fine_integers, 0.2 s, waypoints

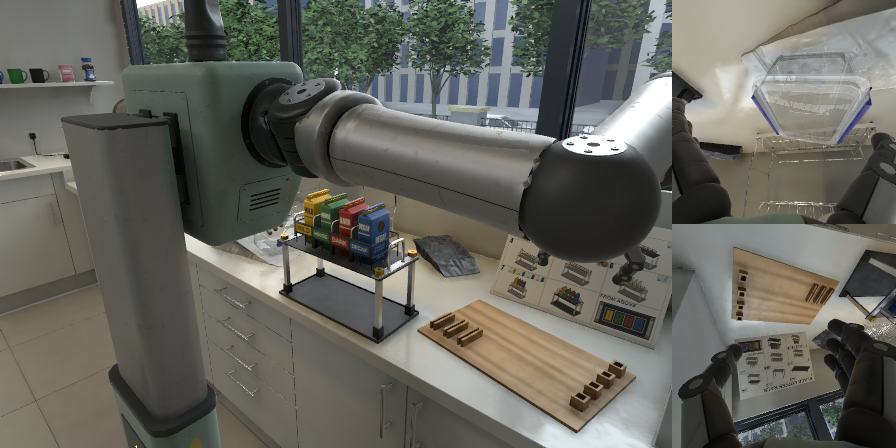R 436 -503 342, 38 32 -87, -25 94 24, 98, tips 0 -59 145, 23 57 147, 0 57 147, -23 57 147. L 517 529 148, 43 -13 -89, 32 95 2, 126, tips 0 103 125, 23 -103 128, 0 -103 128, -23 -102 129. Base. Camera -327 -671 661, 66 67 -34, 70 -71 -2
43587,-50296,34182,-2763,26717,4087,9780,0,-5887,14462,2303,5684,14662,0,5663,14653,-2303,5677,14658,51703,52870,14797,4396,26373,-808,12610,0,10264,12459,2303,-10278,12842,0,-10263,12831,-2303,-10239,12898,0,0,0

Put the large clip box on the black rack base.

43583,-50310,34179,-2761,26713,4098,9839,0,-5996,14453,2303,5719,14658,0,5698,14649,-2303,5663,14647,54175,53443,14325,3533,27824,264,12610,0,10219,12428,2303,-10204,12867,0,-10197,12902,-2303,-10267,12870,2,7,-2
